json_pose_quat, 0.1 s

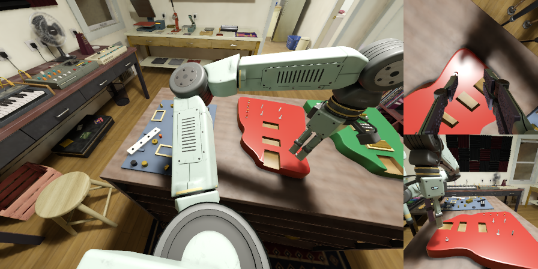R 523 -272 126, 0 -1 -100, -56 83 -1, 46. Base. Head 8 48. Camera 234 11 466, 66 9 -74, 14 -99 0
{"arm": {"position": [0.523, -0.272, 0.126], "rotation": [0.002, 0.292, -0.956, 0.005], "gripper": 0.046}, "base": [0.000, 0.000, 0.000], "head": [0.138, 0.838]}

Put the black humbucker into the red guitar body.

{"arm": {"position": [0.555, -0.230, 0.126], "rotation": [0.001, 0.338, -0.941, 0.001]}}
